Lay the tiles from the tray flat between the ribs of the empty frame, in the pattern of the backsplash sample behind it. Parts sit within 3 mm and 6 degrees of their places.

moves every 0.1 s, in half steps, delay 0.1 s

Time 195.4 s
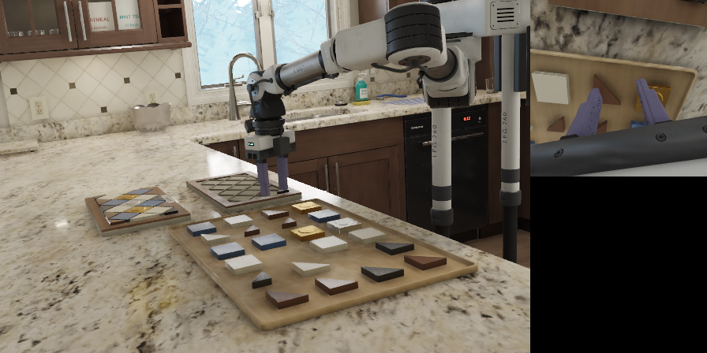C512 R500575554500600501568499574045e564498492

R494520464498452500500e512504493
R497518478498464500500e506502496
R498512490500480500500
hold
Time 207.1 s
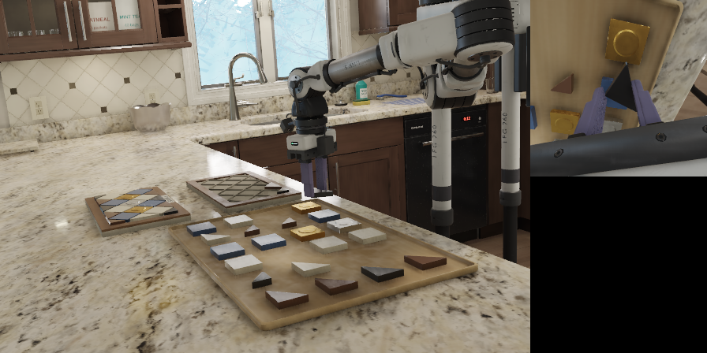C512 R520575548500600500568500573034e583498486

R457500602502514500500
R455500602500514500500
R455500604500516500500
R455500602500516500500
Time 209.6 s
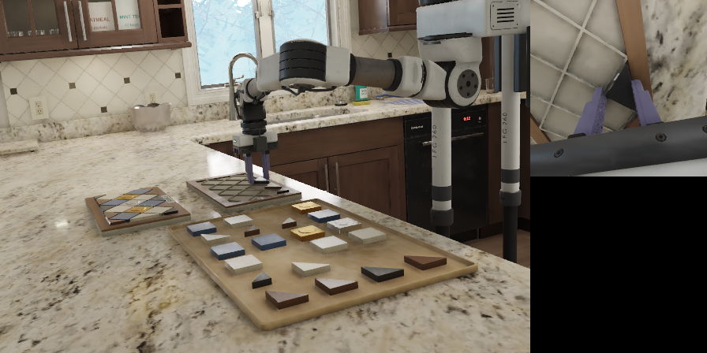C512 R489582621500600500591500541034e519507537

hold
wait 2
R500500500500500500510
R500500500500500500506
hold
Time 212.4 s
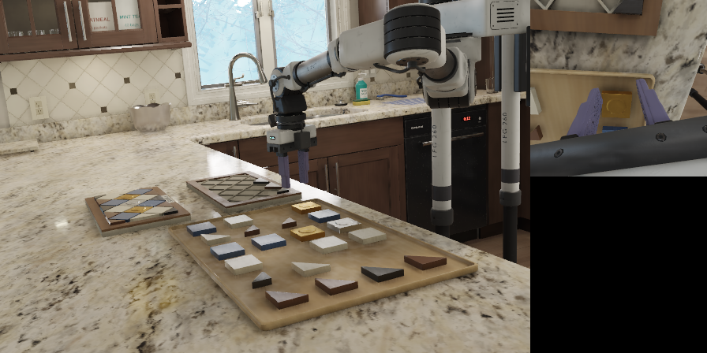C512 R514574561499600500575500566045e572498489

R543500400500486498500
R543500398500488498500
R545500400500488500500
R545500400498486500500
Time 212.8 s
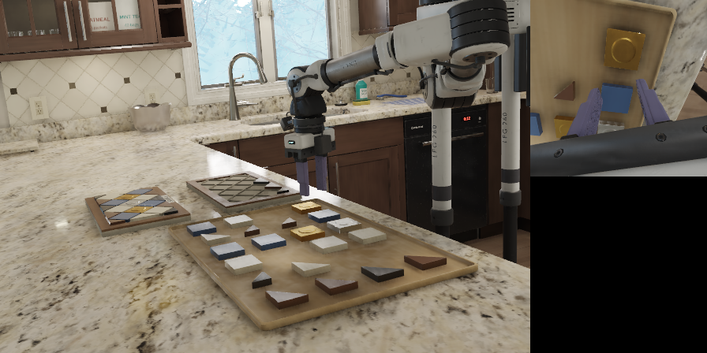C512 R523574540500600501568499573045e597499484

R543500400498486500500
R543500398500488498500
R543500398500488498500
R543500400498486500500
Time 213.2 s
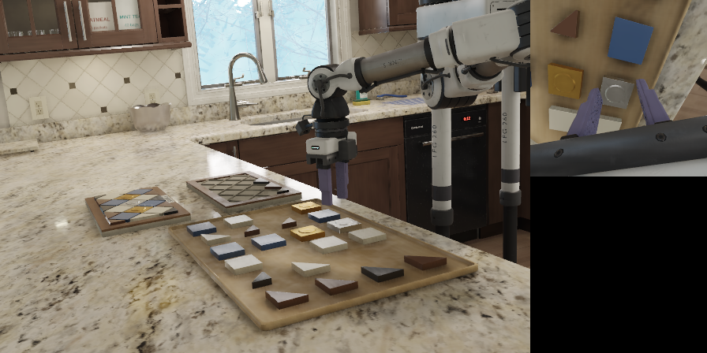C512 R531574521499600501562500578045e613499484

R543502400498486500500
R543502400500486500500
R543500400500486500500e557516515
R543500400498488500500
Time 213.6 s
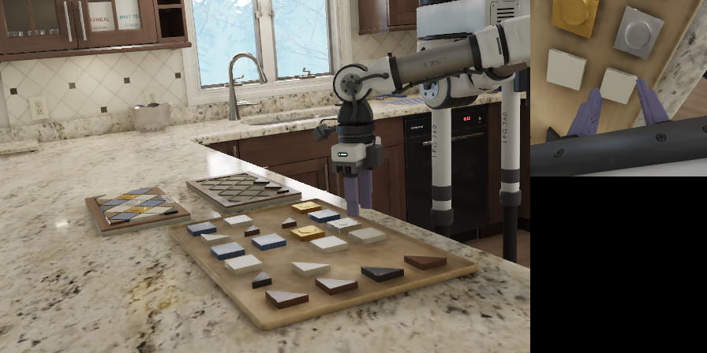C512 R541574497499600501553499585045e632502488

R543500400498488500500
R545504400500486498500
R543508402500486498500
R538514412500488500500
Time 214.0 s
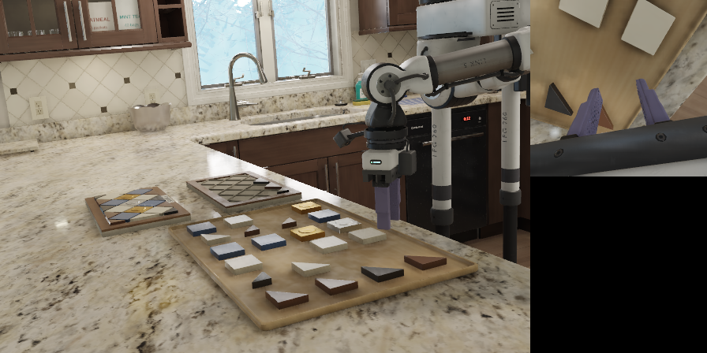C512 R549574478499600501546499589045e639504490

R532518423498488500500
R522520447498490500500
R513518469500492500500
R507510484
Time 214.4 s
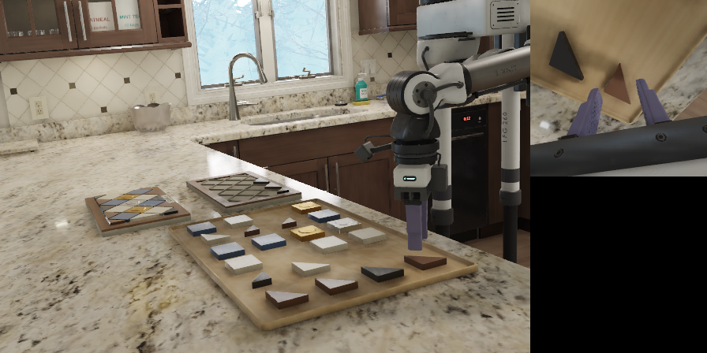C512 R556578462499600501538500593045e641507491

R502504494
hold
hold
R500512502
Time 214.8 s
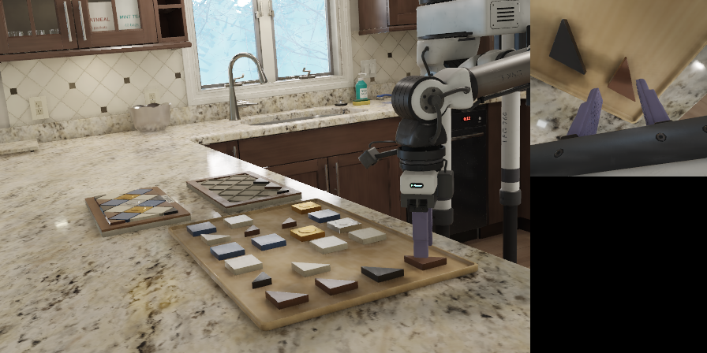C512 R556579460499600501536499593045e641508491

R498524502
R498526502
R498520500500500500484
R500514500
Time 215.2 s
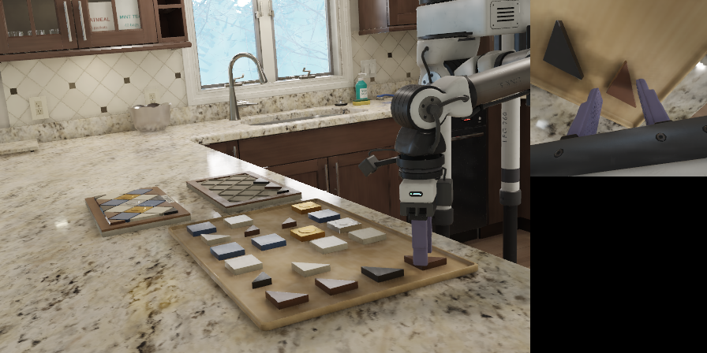C512 R556583461499600501536499593045e641510490

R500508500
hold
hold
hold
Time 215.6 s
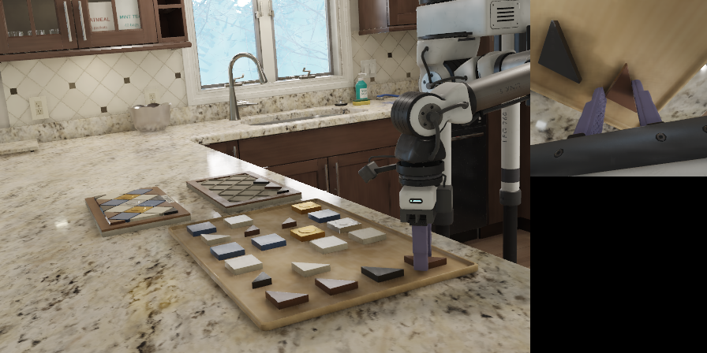C512 R556585461499600501536499593034e641511490

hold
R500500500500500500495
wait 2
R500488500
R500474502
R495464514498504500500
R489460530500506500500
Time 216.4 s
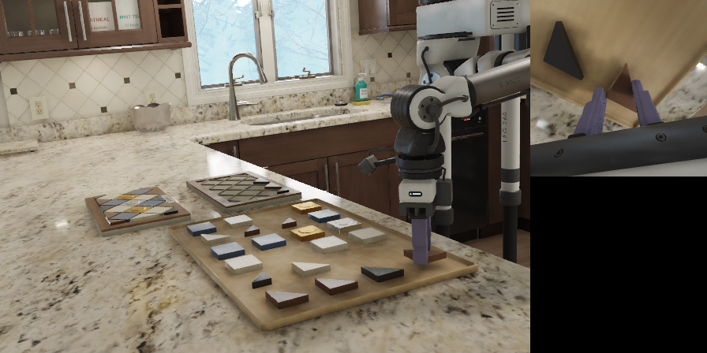C512 R556581462499600500537500593034e641508491

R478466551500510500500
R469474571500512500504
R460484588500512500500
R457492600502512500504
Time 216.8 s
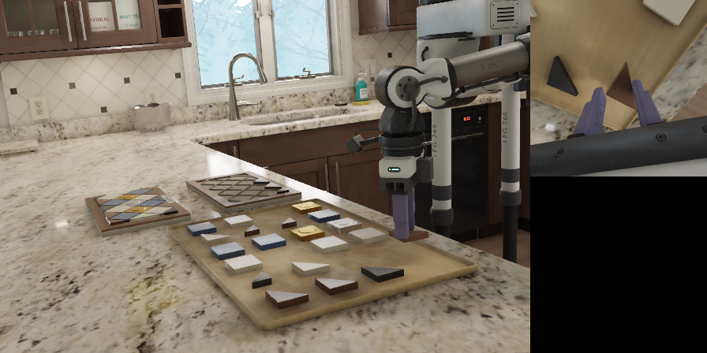C512 R551575473499600500543500590035e640505491

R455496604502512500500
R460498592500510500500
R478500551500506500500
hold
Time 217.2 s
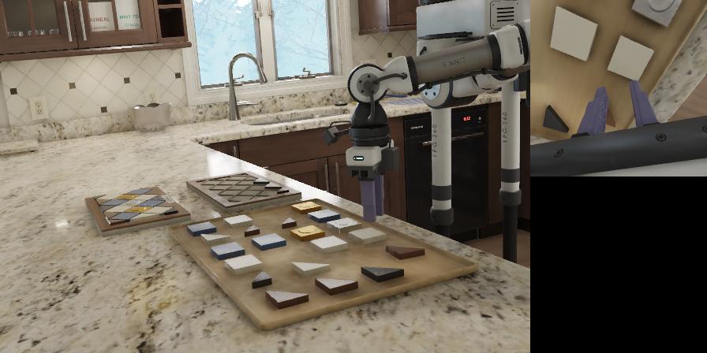C512 R542574494500600500550500586029e632502488

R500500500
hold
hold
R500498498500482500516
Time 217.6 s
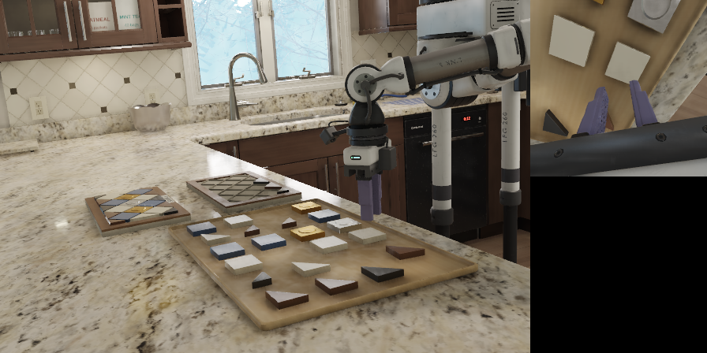C512 R542574494500600501550500586029e632502488

R502498494500462500500
R504500492500448500500
R504500490500442500500
R507500486500438500500
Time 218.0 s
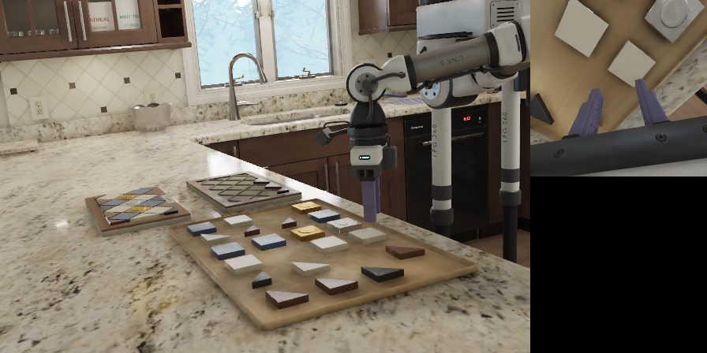C512 R543574492500600500519500598045e633500489

R507500484500438500500
R507500484500438500500
R507500486500440500500
R507500486500440500500
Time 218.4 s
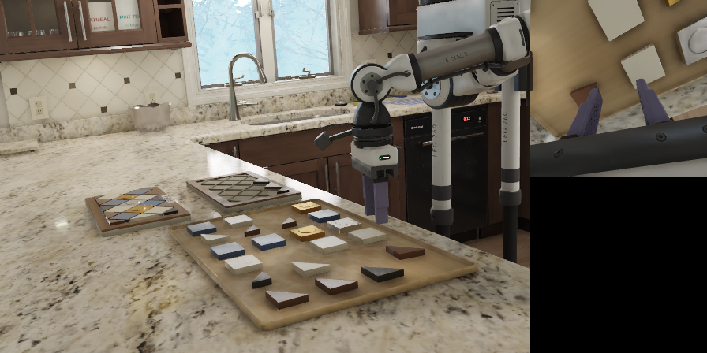C512 R544574489500600501474499596045e633497490

R507500484500438500500
R507500484500438500500e510518498
R507500486500438500500e512524497
R505500486500440500500e510506500
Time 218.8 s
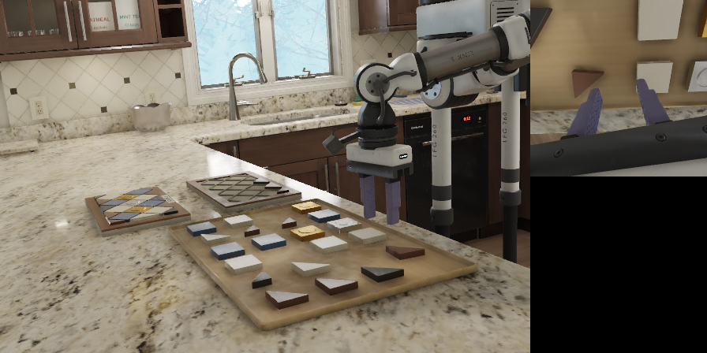C512 R546574486500600501434499575045e635498491

R505500484500440500500e504490504
R507500484500438500500
R507500484500438500500
R507500486500440500500e504492504
